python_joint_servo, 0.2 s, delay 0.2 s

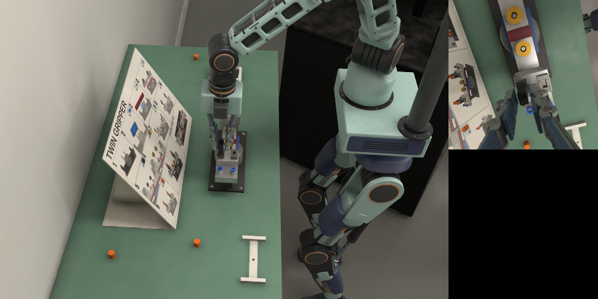R joints -60 25 -40 112 21 50 99, 420 204 166, 0 0 -100, -100 0 0, 20. Torso joints 418. Base. Camera 360 1154 1144, 4 -69 -73, -100 -7 1
arm.servo_j([-1.055, 0.444, -0.695, 1.952, 0.366, 0.872, 1.733])
arm.gripper.move(0.020)
torso.move(0.418)
base.move(0.000, 0.000, 0.000)

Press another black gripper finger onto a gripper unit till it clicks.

arm.servo_j([-1.071, 0.355, -0.725, 1.899, 0.276, 0.993, 1.723])
